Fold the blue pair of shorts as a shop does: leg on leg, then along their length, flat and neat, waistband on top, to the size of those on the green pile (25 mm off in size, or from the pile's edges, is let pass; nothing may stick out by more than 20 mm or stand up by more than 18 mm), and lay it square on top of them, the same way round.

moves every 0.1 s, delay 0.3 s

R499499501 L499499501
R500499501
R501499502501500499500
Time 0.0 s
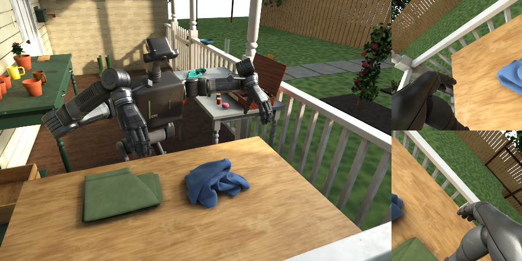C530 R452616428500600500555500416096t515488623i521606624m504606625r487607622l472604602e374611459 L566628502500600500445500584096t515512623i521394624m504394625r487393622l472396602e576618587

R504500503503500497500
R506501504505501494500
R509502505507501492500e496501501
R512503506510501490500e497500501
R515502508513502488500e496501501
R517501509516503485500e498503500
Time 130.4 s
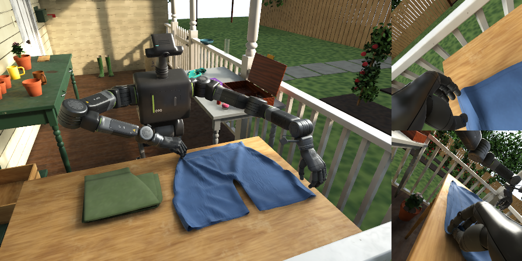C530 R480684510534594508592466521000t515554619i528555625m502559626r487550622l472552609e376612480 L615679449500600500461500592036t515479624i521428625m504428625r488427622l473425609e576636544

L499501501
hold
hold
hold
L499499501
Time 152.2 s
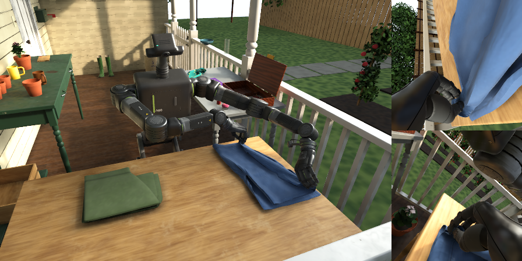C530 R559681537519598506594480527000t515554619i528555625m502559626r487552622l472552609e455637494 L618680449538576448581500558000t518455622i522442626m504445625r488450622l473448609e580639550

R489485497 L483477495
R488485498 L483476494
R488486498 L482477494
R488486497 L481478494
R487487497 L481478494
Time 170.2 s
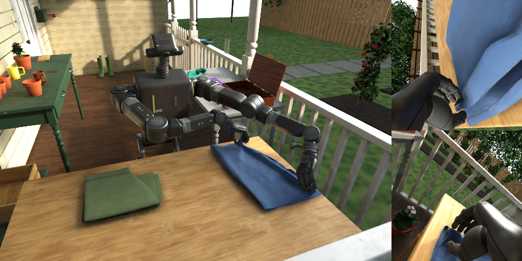C530 R560682538519598506594480527025t515527624i521567626m504567625r488567621l472569609e456639495 L619682446535580451581500558025t515473624i521433626m504433625r488432622l472431609e569629534

hold
R500499501t500499500i500501500m500501500r500501500l500501500 L500497502500499498500t500501500i500499500m500499500r500499500l500499500e505527510
Rt500497500i500503500m500502500r500502500l500503500 L498497504501499497500t500503500i500497500m500497500r500498500l500497500e509547520
R502499501m500502500r500503500 L492500506504500495500t500504500i500496500m500496500r500496500l500496500
R502498501m500502500 L496497508504498493500t500502500r500498500
R502495501500500499500t500497500i500503500m500503500r500503500l500503500 L498495508504498492500t500505500i500495500m500495500r500495500l500495500
R502495502i500502500 L500496511505498492500t500502500i500498500m500498500r500498500l500498500
R502494502t500496500i500503500m500504500r500503500l500504500 L503495513507498490500t500506500i500495500m500495500r500495500l500495500
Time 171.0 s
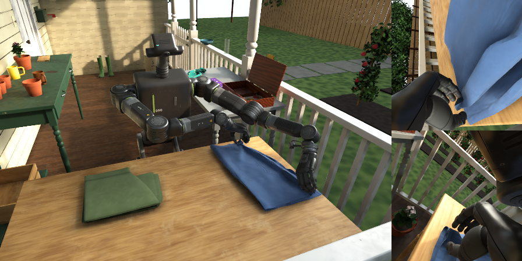C530 R561682538519598506594480527030t515524624i521569626m504569625r488570622l472572609e457639496 L619682447541579454580493560031t515476624i521430626m504430625r488429622l472428609e572644541

R502492501t500498500m500502500l500502500 L506495516509497488500t500502500i500498500m500498500r500498500l500498500
R501488501t500496500i500504500m500503500r500504500l500503500 L508495518510497488500t501505500i500495500m500495500r500495500l500495500
R500484501t500498500i500502500r500502500 L510495520509498490500t501502500i500498500m500498500r500498500l500498500
R494478498t500497500i500503500m500503500r500503500l500503500 L512495522506499494500t500504500i500497500m500496500r500496500l500496500
R488474494 L513496523m500498500r500498500l500498500
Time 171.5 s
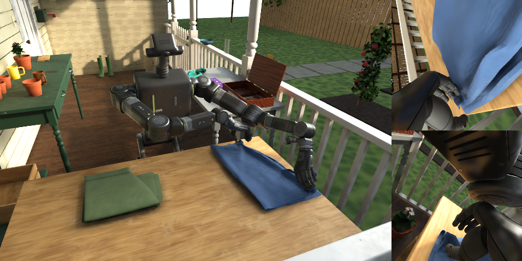C530 R562679539520598506594479527037t515521624i521573626m504573626r487574622l472576609e458638497 L622680454556575466574472561041t514481624i521425626m504425625r488425622l472423609e575648548

R484473490500502500500t500498500i500502500m500502500r500502500l500502500e489480487 L509496519i500498500m500498500r500498500
R483475490500504500500t500498500i500502500m500502500r500502500l500502500e488471487 L503495513t500501500
R481478488500506501500e487472487 L500490508
R480480486500507501500t500498500e486480488 L498487506
R479481484500508502500i500501500e485481489 L498484505
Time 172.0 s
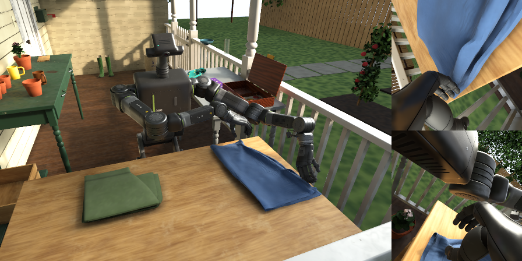C530 R558668536520598505594479525044t515517624i521577626m504577626r487577622l472579609e454629492 L628679464562573472571463560049t515485624i521421626m504421625r487421622l472419609e579649554

R479481484500508501500i500501500m500501500r500501500l501501500e483472490 L497481504
R478483484499508501500e481474490 L497480504
R478485483499508501500t500499500i500501500r500501500l500501500e482482491 L496480504500499500500
R479486483500508502500r500501500e483488492 L496481504500497501500
R479488482501508502500 L496483505500495503500
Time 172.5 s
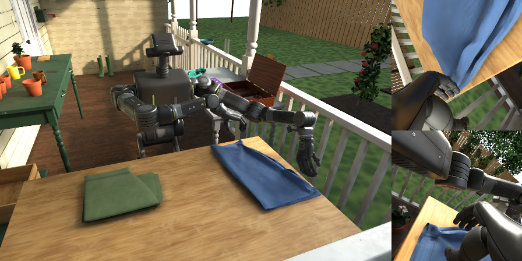C530 R548658528519598503597481513048t515515624i521578626m504578626r487579622l472581609e444616486 L628672466562573472571463560050t515485624i521421626m504421625r487420622l472419609e581647556

R479488482500510502500 L495482505499492506500
R480489481500511502500 L494482505499490507500
R481489481500510502500 L492482505499489508500
R481490480500510502500 L491482505499488508500
R481490479500510502500 L490482505500488508500
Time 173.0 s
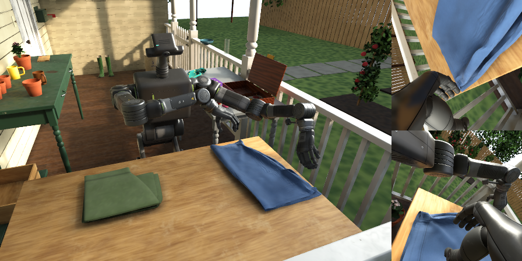C530 R537652519516599500599484497049t515515624i521579626m504579626r487580621l472581609e434611482 L626663469560576477568467566050t515485624i521421626m504421625r487420622l472419609e582644556

R481491478500511502500 L489482505500489508500
R481492478501511502500e484490497 L487482505499489508500
R481492477501510502500 L487482505499489508500
R481492476500510502500 L486482505499488508500
R482493476500511502500 L485482505500489508500
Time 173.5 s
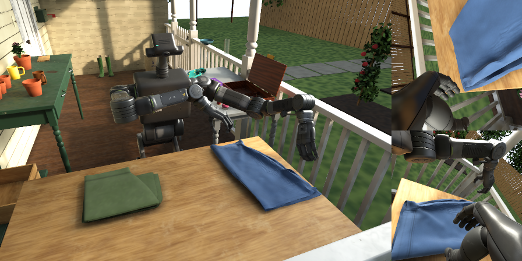C530 R527648508513599497597487478049t515515624i521579626m504579626r487580621l472581609e425606479 L621655471552585488557477579050t515485624i521421626m504421625r487420622l472419609e582641556

R483495476500510502500 L485482506500489507500
R484496478500509501500 L486483506500490507500
R487497482500507501500 L489487504499492505500
R491498488500505501500 L491491503499495504500
R495499494500503501500 L495495502500497502500
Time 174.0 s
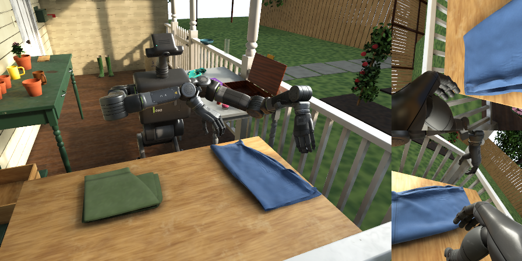C530 R518645495509600497591490460049t515515624i521579626m504579626r487580621l472581609e416604478 L614647474541591497542484589050t515485624i521421626m504421625r487420622l472419609e582639555

hold
hold
L498498501
L498498501
hold
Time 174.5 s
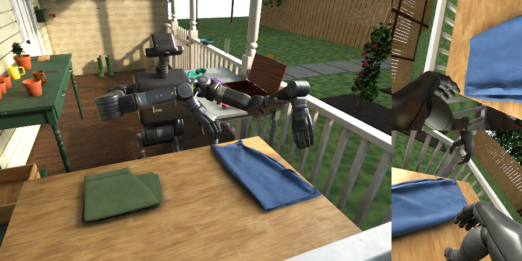C530 R515645491508600496589491454049t515515624i521579626m504579626r487580621l472581609e414604478 L612644476537593499537486592050t515485624i521421626m504421625r487420622l472419609e582639555

L500500498499498501500
L501501495499495503500t500499500i500501500r500501500l500501500
L502503491498491505500t500495500i500503500m500501500
L502504488498489506500t500498500m500502500r500502500l500502500
L503508486497487508500t500495500r500502500
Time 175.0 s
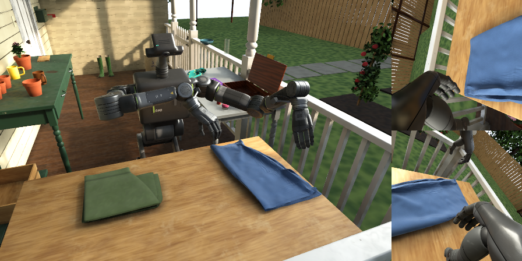C530 R515645491508600496589491455049t515515624i521579626m504579626r487580621l472581609e414604478 L612645475535594500534488593050t515485624i521421626m504421625r487420622l472419609e582639554

L504510486497486508500t501490499i500505499m500504500r500503500l500502500
L504513486497485508500t500499500i500502500m500501500
L503514487497485508500t500496499i500505499m500502499r500502500l501502500
L503516487497485508500t499504500i500499500m500502500
L503517488497486508500t500501500i500501500r500502500l500502500
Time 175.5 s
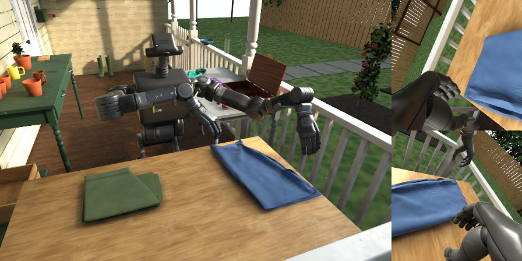C530 R515645491508600496589491455049t515515624i521579626m504579626r487580621l472581609e414604478 L614650467522598502512495599036t516477624i521426625m504424625r488424622l472421609e579639549

L503518488497486508500t500500501m500500501l500502500
L503520488497486508500t501493500i500504500m500501500r500502500l500502500
L503520489497486507500t500499500i500501500
L502522489497487505500t500502500m500502500l500501500
L502524489498490502500
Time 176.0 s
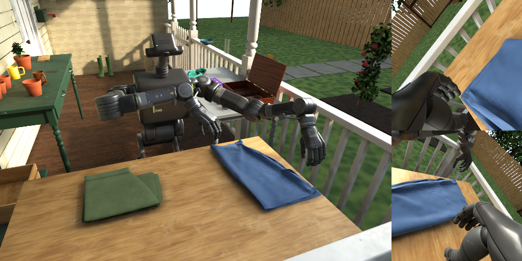C530 R515645491508600496589491455049t515515624i521579626m504579626r487580621l472581609e414604478 L615659461507600502489499599037t515478624i521427625m504425625r488426622l472424609e576641546

L502527490499492501500i500499500
L501529490500493500500
L501529491500494499500
L500523494500495499500
L499516496500496500500
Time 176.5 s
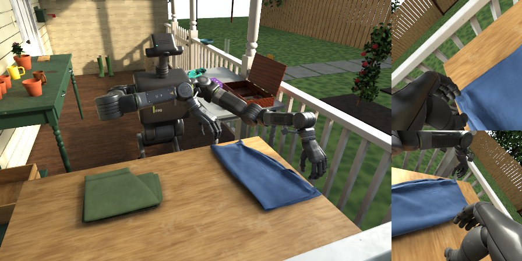C530 R515645491508600496589491455049t515515624i521579626m504579626r487580621l472581609e414604478 L616674454500600500469500595036t515479624i521428625m504427625r488427622l472425609e573646543

L499507499
hold
L499498501
hold
hold
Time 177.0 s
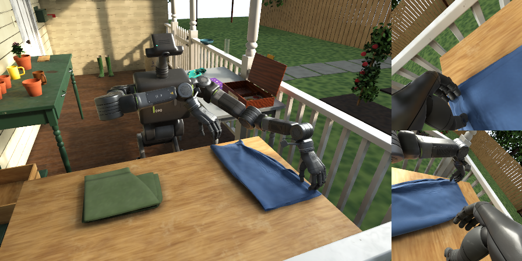C530 R515645491508600496589491455049t515515624i521579626m504579626r487580621l472581609e414604478 L617682452500600500464500593036t515479624i521428625m504427625r488427622l472425609e571648541

L498500500
L498501501
L499502501
L499502501
L499502501
L498503501
L498503501
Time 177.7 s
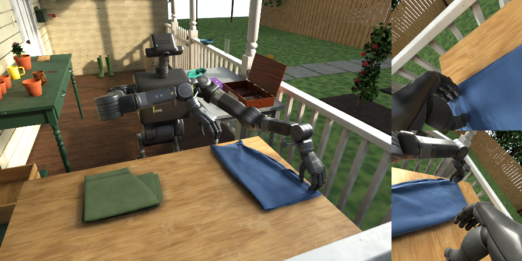C530 R515645491508600496589491455049t515515624i521579626m504579626r487580621l472581609e414604478 L617683452500600500464500593036t515479624i521428625m504427625r488427622l472425609e570649541

L498502501
L499502501
L499503501
hold
R499499500 L499502501
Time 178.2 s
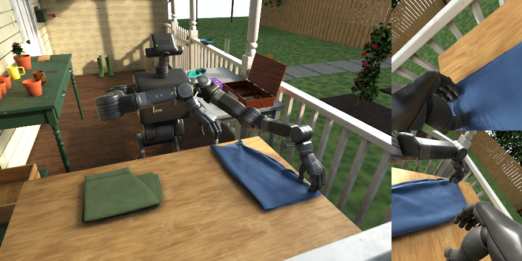C530 R515645491508600496589491455049t515515624i521579626m504579626r487580621l472581609e414604478 L617685452500600500464500593036t515479624i521428625m504427625r488427622l472425609e570650541

Lt499501501
hold
hold
Lt499502500
hold
L500502500
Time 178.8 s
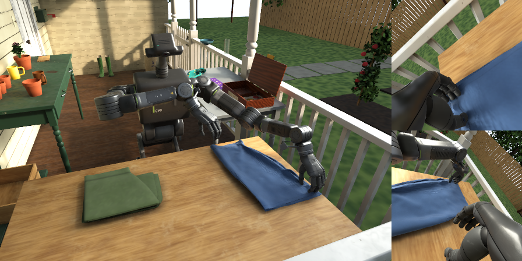C530 R515645491508600496589491455049t515515624i521579626m504579626r487580621l472581609e414604478 L617686452500600499464501593035t515478625i521428625m504428625r488427622l472425609e570650541

L501502500
L502502499t499502500i501499501
L503502499
L503503499i500498501
L504503499
L504503499t499499500i500496500m500498500
L503503500
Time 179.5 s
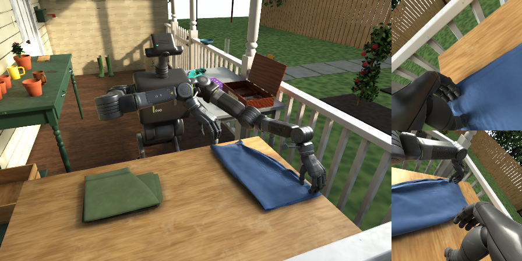C530 R515644491508600496589491455049t515515624i521579626m504579626r487580621l472581609e414604478 L618686451500600499464500593036t515480624i522430625m504429625r488427622l472425609e569647539

Lt499498500
L500502501501500499500i500496501m500498501
Lt499497500
hold
L500503501
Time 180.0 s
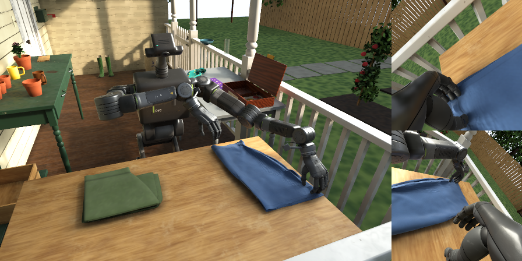C530 R515645491508600496589491455049t515515624i521579626m504579626r487580621l472581609e415604478 L619686450500600499464500593037t515480625i521428625m504428625r488427622l472425609e569645538

hold
Lt498497499
L500502501t498498499i500496500m500498501
L500497501
L500491501t499500500i499494500m500496501r500498500l500498500
L500482501500501500500t500501500
L498474502500502501500t500503500m500496500r500498500l500497500
L496472504499503502500t501503501i500501500m500499500
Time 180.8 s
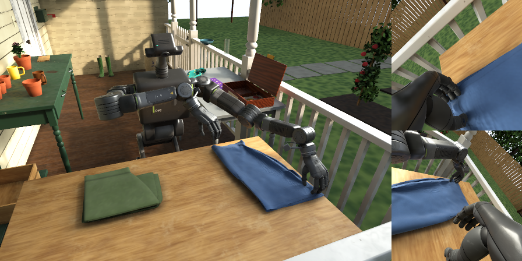C530 R515645491508600496589491455049t515515624i521579626m504579626r487580621l472581609e415604478 L619685450500600500464500593037t514478624i521426625m504427626r488427622l472425609e569644537

L495473506498504503500t501503500m500500499r500498500l500498500
L493475509497505504500t501502500
L490475512497505504500t501502500i501500500m500499500r500498500l500499500
L486477516497505504500m500499500l500499500
L483478520498505504500t500502500i500498500m500498500r500498500l500498500
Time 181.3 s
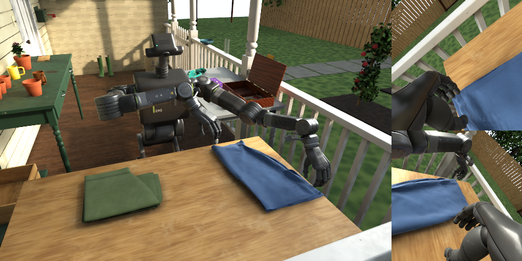C530 R515644491508600496589491455049t515515624i521579626m504579626r487580621l472581609e414604478 L619674451497600499469500595043t515482624i520423626m504424626r488424622l472421609e571641539

L481480523498505504500
L479482525498505505500t500502500i500498500r500498500l500498500
L478484526498505505500m500499500
L477486526498504504500
L480490522498503503500t500501500
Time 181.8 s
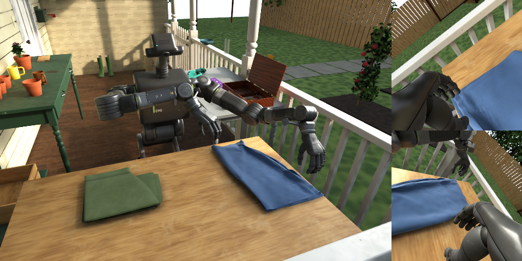C530 R515644491508600496589491455049t515515624i521579626m504579626r487580621l472581609e414604478 L611663461490599494477503597048t515484624i521422626m504422625r487422622l472419609e576648549

L485494516499503503500
L492497508
L497498503
L499499501500500500500
hold
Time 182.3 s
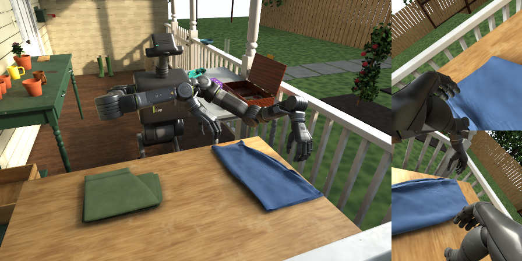C530 R515644491508600496589491455049t515515624i521579626m504579626r487580621l472581609e414604478 L602658472484598492483505598050t515486624i521421626m504421625r487421622l472418609e578654557

hold
hold
hold
L499498499
L500499498
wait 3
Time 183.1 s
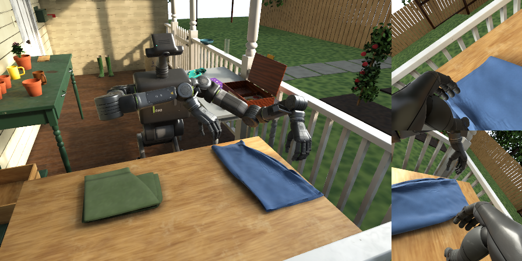C530 R515645491508600496589491455049t515515624i521579626m504579626r487580621l472581609e414604478 L602658471484598492483505598050t515486624i521421626m504421625r487421622l472418609e578654556

R506499497500502499500 L498498502
R515501492501505499500t500499500i500501500m500501500r500501500l500501500 Lt500501500i500499500m500499500r500499500l500499500
R525504486503508498500 L498500503
R532507482503511498500i500501500m500502500r500501500l500502500e529504506 L497502504i500499500m500499500r500498500l500499500
R536510480504513497500e533506508 L496504505500500501500t500501500i500499500m500499500r500499500
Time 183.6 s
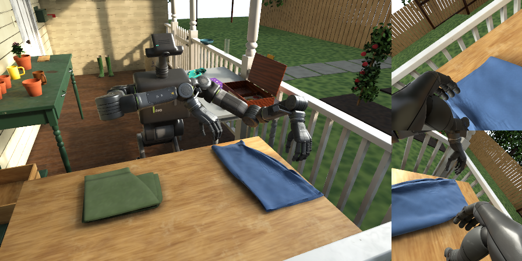C530 R518645489508600497587491452050t515514624i521579626m504579626r487580621l472582609e417604478 L602658471484598492483505598050t515486624i521421626m504421625r487420622l472418609e578654557

R536513480504514497500t500499500i500501500r500501500 L496504505t500501500i500499500m500499500r500499500l500499500
R533516481504514497500 L496506505i500499500
R530518482503514497500t501498500i500501500m500501500r500501500 L496508505t500501500i500499500m500499500r500499500l500499500
R528520483503515497500i500501500 L496510506i500499500
R525522485504515497500i500502500r500501500l500501500 L496511506t500501500i500499500m500499500r500499500l500499500
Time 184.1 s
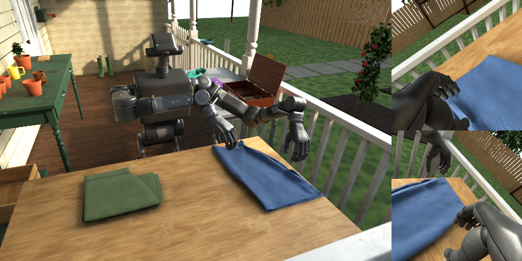C530 R536651479512599502574492433052t514513624i521580626m504581626r487581621l472583609e433608481 L601661473483598492483505598053t515487624i521420626m504419625r487419622l472417609e578656559

R522524487504514497500t500499500r500501500 L495513506500500501500t500501500i500499500m500499500r500499500
R518524488503513497500 L495514506
R515526489502511497500e521515512 L495517506
R513529491501509498500 L495520507
R510531493500507499500e518526512 L495524507
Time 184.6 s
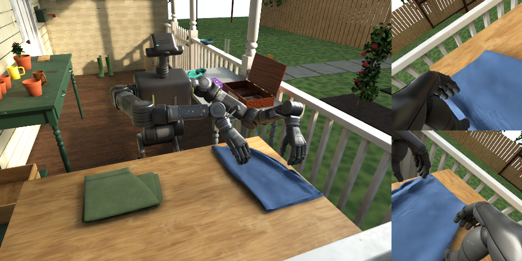C530 R549663471517598505555495416055t515512624i521582626m504582626r487582621l472584609e447617487 L600668476482598492483505598055t515488624i521418626m504418625r487418622l472415609e578661564

R508533495500505500500e515530512 L496527507
R504528496500503500500 L496524506
R502519498499502499500 L497517504
R500509499 L498507502
L498502501
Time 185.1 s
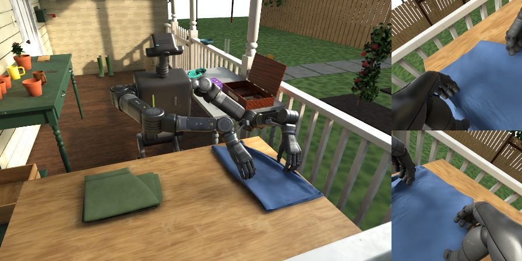C530 R555679467519598505545495411055t515512624i521582626m504582626r487582621l472585609e454628492 L598681480482598492483504598055t515488624i521418626m504418625r487418622l472415609e576669570

R498499500500500500500
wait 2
R499500501 L499500501
R499501501 L498501500
R499502501 L498502500
R500503501 L498502500
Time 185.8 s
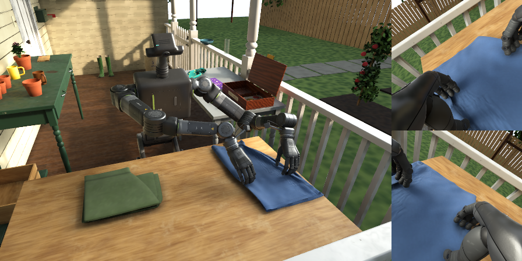C530 R555682466520598504544495410055t515512624i521582626m504582626r487582621l472585609e455630493 L598683480482598492483505598055t515488624i521418626m504418625r487417622l472415609e575670571

R500503501 L499502501
R499503501m500501500 L498502501
R499503501 L498502500
R499503501 L498502500
R500502501 L498503500
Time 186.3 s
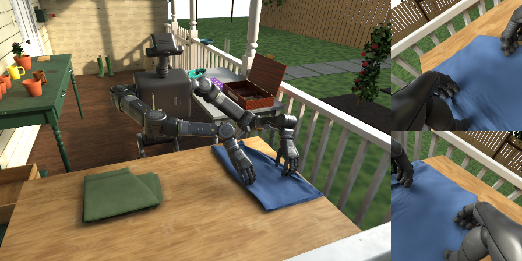C530 R556684466520598503544494410055t515512624i521582626m504582626r487582621l472585609e455631493 L598685480482598492483505598055t515488624i521418626m504418625r487417622l472415609e575671572

R500502501m501501500
Lt501501500
R499502501
R499502501 Lt502501500
Rm500502501
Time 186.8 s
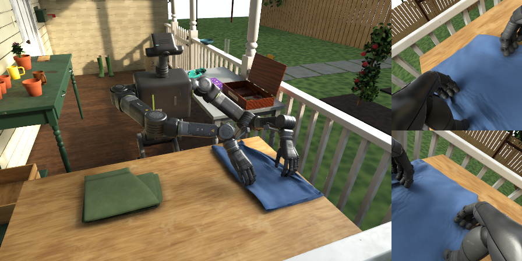C530 R556685467520598503544494410055t515512624i521582626m504582625r487583621l472585609e456632494 L597685480482598492483505598055t514488624i521418626m504418625r488417622l472415609e574671572

R500502501
Rt499499501 L498503500
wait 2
Rt499499500 Lt502500501m500499500
hold
Rt499501500i500498500m500499501r500498500l501498500 Lt501498501i500502500m500502500r500502500l500502500
